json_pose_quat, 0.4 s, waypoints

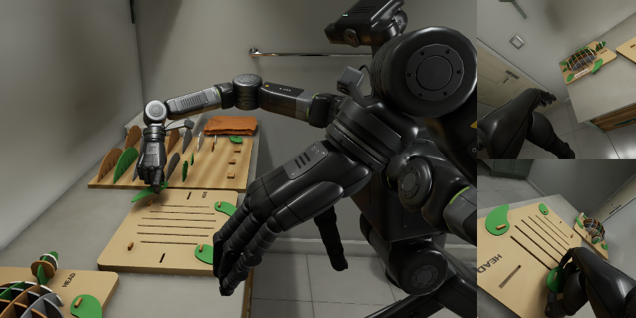R 585 -236 854, -1 3 -100, 8 100 3, 32, tips 15 14 110, 15 79 111, 6 44 65, -10 42 57, -22 41 52. L 378 472 1109, 0 0 -100, -100 0 0, 96, tips 15 12 123, 21 -106 124, 4 -106 125, -13 -107 122, -28 -104 102. Base. Camera 454 799 1362, -9 -92 -38, -100 10 -1
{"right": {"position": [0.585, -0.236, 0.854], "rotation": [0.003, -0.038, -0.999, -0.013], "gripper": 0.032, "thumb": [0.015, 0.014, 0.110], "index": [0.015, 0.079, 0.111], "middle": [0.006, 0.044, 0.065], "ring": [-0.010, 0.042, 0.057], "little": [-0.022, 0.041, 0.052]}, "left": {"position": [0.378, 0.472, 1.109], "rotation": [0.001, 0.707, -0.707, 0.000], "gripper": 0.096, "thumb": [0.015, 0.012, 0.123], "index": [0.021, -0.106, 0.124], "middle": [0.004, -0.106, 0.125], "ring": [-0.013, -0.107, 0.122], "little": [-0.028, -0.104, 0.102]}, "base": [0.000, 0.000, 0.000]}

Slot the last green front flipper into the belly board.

{"right": {"position": [0.624, -0.209, 0.835], "rotation": [0.001, -0.039, -0.999, -0.013], "gripper": 0.017, "thumb": [0.015, 0.018, 0.110], "index": [0.016, 0.076, 0.111], "ring": [-0.010, 0.041, 0.058], "little": [-0.021, 0.041, 0.053]}}
